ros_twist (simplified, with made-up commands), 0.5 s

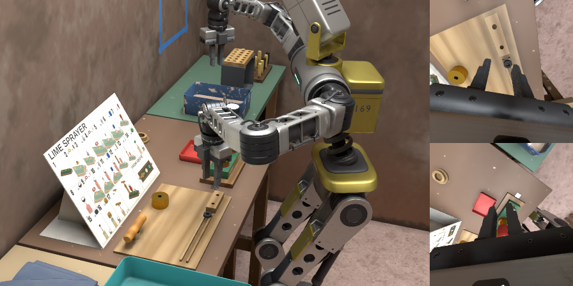R 333 -335 291, 0 0 -100, -91 -42 0, 18. L 360 152 119, 0 0 -100, -62 78 0, 38. Base. Camera 444 1630 1021, -5 -88 -47, -100 4 4

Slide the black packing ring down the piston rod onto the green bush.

right_twist: {linear: {x: 0.000, y: 0.000, z: 0.001}, angular: {x: 0.00, y: 0.00, z: 0.00}}
right_gripper: {position: 0.018}
left_twist: {linear: {x: 0.016, y: 0.077, z: -0.092}, angular: {x: 0.00, y: 0.00, z: 0.43}}
left_gripper: {position: 0.038}
cmd_vel: {linear: {x: 0.000, y: 0.000}, angular: {z: 0.000}}
